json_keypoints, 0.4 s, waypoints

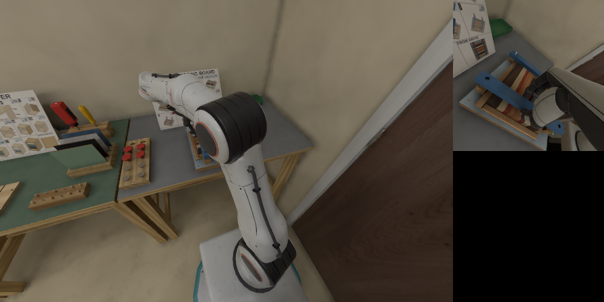R 610 67 107, -2 0 -100, 0 -100 0, 23, tips 22 45 176, 34 90 177, 9 90 177, -14 61 80, -31 59 72. Base. Head -19 47. Camera 17 131 595, 65 -23 -73, -33 -94 0
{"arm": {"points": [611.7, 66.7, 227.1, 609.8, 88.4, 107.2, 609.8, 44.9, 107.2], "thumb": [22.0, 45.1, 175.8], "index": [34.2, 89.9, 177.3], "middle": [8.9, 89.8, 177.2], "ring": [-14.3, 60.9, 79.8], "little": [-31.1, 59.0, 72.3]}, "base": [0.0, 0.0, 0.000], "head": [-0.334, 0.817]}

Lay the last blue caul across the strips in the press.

{"arm": {"points": [611.6, 67.4, 216.7, 609.7, 81.6, 96.7, 609.8, 52.7, 96.8], "thumb": [25.1, 81.9, 160.8], "index": [31.2, 70.4, 170.7], "middle": [7.8, 70.9, 169.2], "ring": [-14.5, 61.3, 79.4], "little": [-30.4, 58.6, 72.8]}, "base": [-0.1, 0.2, 0.000]}
